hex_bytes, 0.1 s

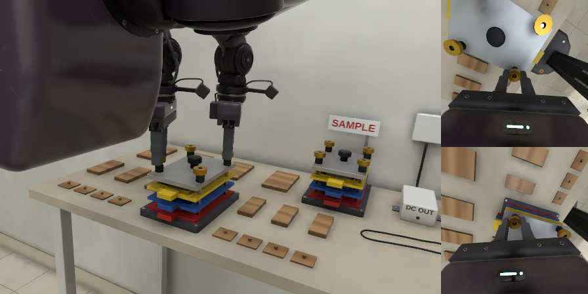R 30 230 763, 0 100 0, -10 0 -100, 25. L -116 230 699, 0 100 0, -10 0 -100, 25. Base. Camera 354, 2 28 96, 100 -6 0

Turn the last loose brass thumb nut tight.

8017FF804800801ABEFD07FF7FB8028057FDAD1FF3800800800
